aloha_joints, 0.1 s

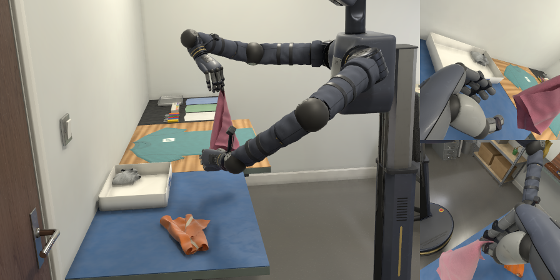R joints 90 17 -69 55 119 -111 -68, 540 -87 431, -19 -11 -98, -52 85 1, 0, tips 14 44 124, 23 52 126, 5 46 125, -12 47 121, -28 49 109. L joints 69 47 -106 80 24 34 126, 562 99 224, -23 -95 -23, -97 23 0, 35, tips 15 -22 124, 21 -72 125, 4 -71 125, -12 -71 121, -27 -74 109. Torso joints 821. Base. Camera 556 1844 748, 2 -97 -26, -100 0 -6
[1.196, 0.820, -1.848, 1.390, 0.426, 0.593, 2.198, 0.36, 0.015, -0.022, 0.124, 0.021, -0.072, 0.125, 0.004, -0.071, 0.125, -0.012, -0.071, 0.121, -0.027, -0.074, 0.109, 1.574, 0.302, -1.204, 0.955, 2.076, -1.931, -1.185, 0.00, 0.014, 0.044, 0.124, 0.023, 0.052, 0.126, 0.005, 0.046, 0.125, -0.012, 0.047, 0.121, -0.028, 0.049, 0.109, 0.821, 0.000, 0.000, 0.000]

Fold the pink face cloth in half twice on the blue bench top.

[1.219, 0.799, -1.883, 1.346, 0.415, 0.646, 2.220, 0.36, 0.015, -0.022, 0.124, 0.021, -0.072, 0.125, 0.004, -0.071, 0.125, -0.012, -0.072, 0.121, -0.027, -0.074, 0.109, 1.630, 0.264, -1.324, 0.903, 2.149, -1.974, -1.359, 0.00, 0.016, 0.061, 0.117, 0.020, 0.037, 0.120, 0.005, 0.043, 0.123, -0.012, 0.047, 0.121, -0.028, 0.049, 0.109, 0.822, 0.000, 0.000, 0.000]
